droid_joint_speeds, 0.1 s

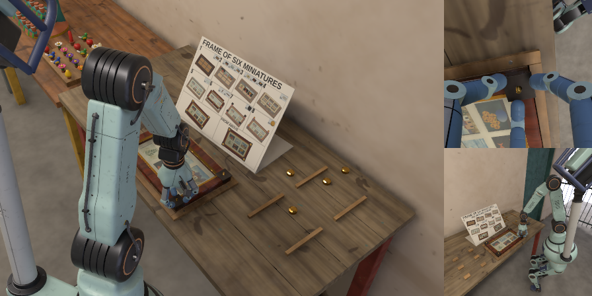R joints -4 5 138 -2 27 -104, 286 18 51, 0 -1 -100, -34 94 -1, 32, tips 0 -24 145, 20 12 145, -22 12 145. Torso joints 220. Base. Camera -453 -441 1075, 67 29 -69, 41 -91 1

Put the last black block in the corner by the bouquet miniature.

[0.00, 0.00, 0.00, 0.00, 0.00, 0.01, 0.68, 0.000, -0.031, -0.001, 0.040, 0.020, -0.001, -0.040, 0.020, 0.000, 0.000, 0.000, 0.000, 0.00]
